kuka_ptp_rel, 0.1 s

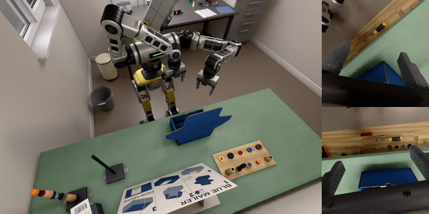R joints 154 1 -123 115 -28 54 -109, 279 16 204, 0 0 -100, 0 100 0, 110. L joints 82 51 -71 122 93 -104 7, 366 188 143, 0 0 -100, 89 46 0, 80. Torso joints 409. Base. Camera 825 -291 828, -54 22 -81, 41 91 -3

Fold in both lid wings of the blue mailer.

SET_base({forward 0.0, left 0.0, turn_left -0.58})
